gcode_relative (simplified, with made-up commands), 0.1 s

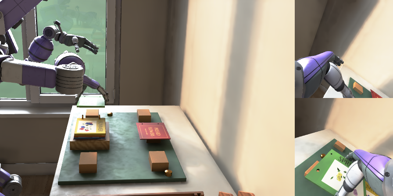R 481 -36 123, 3 0 -100, 98 -18 3, 96, tips 16 -19 119, 22 113 120, 4 112 121, -12 112 119. L 504 267 309, 39 -80 -45, -90 -44 0, 96, tips 15 12 123, 21 -106 124, 4 -106 125, -13 -107 122. Base. Camera 262 -1482 625, 30 90 -31, 95 -30 5

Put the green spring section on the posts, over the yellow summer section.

T1 G91 G1 X-4.1 Y-23.0 Z-1.2
T1 M100 (thumb) -1.2 -1.8 0.1
T1 M100 (index) -0.9 1.2 -0.1
